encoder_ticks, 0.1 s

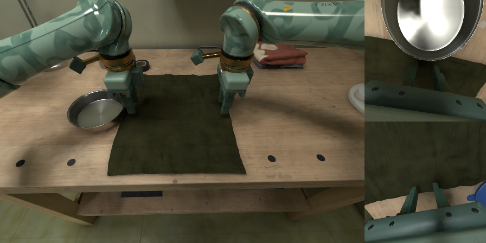R joints 119 29 -102 96 -110 102 -56, 534 -118 917, 0 -1 -100, 100 1 0, 36. L joints 99 32 -74 98 134 -130 23, 532 140 919, 0 0 -100, 100 1 0, 34. Torso joints 206. Base. Head 0 50. Camera 204 0 1234, 64 0 -77, 0 -100 0
3403,2373,887,3143,801,3205,1408,36,3172,2413,1203,3169,3571,573,2306,34,206,0,0,2048,2048,2617

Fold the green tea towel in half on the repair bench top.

3388,2376,886,3147,795,3190,1417,36,3148,2414,1206,3174,3543,585,2298,34,206,0,0,2048,2049,2617
